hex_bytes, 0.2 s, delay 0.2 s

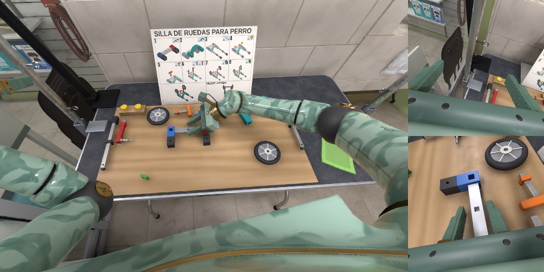R -54 550 391, -77 64 -6, -7 0 100, 38. L -455 247 289, -25 50 83, 97 5 25, 110. Base. Head -13 57. Camera 590, 0 84 54, 100 0 0

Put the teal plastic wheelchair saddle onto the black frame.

92C8CE78071D906829A82800800800800800800000800800800800800
